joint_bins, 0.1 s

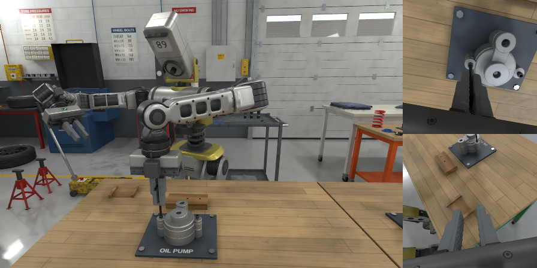R joints 86 54 -74 94 -53 70 -53, 470 -131 212, 0 77 -64, 100 0 0, 21. L joints 103 38 -107 75 -78 85 -122, 536 244 114, 0 0 -100, -39 92 0, 5. Torso joints 341. Base. Camera 911 562 404, -85 -45 -26, -47 88 -1

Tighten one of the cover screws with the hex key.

128 128 128 128 128 128 128 48 126 128 131 129 126 129 89 0 128 128 128 128
